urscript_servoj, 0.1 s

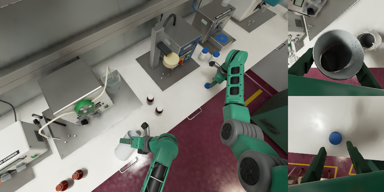R joints 52 9 24 59 144 111 -109, 324 -646 59, 0 0 -100, 36 -93 0, 54. L joints -59 -7 12 90 89 130 -36, 331 3 110, 50 49 -71, -45 -56 -70, 81. Torso joints 482. Base. Camera 247 -34 821, 32 -23 -92, -58 -81 0
servoj([0.9024, 0.1575, 0.4153, 1.0221, 2.5118, 1.9443, -1.9045]) # right
rq_move(123) # right
servoj([-1.0313, -0.1253, 0.2157, 1.5696, 1.5491, 2.2679, -0.6322]) # left
rq_move(56) # left
set_torso([0.482])
set_base([0.000, 0.000, 0.0000])

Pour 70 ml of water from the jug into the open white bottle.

servoj([0.9023, 0.1566, 0.4154, 1.0229, 2.5118, 1.9437, -1.9040]) # right
servoj([-1.0045, -0.2312, 0.2081, 1.7286, 1.7023, 2.1165, -0.4811]) # left
rq_move(83) # left
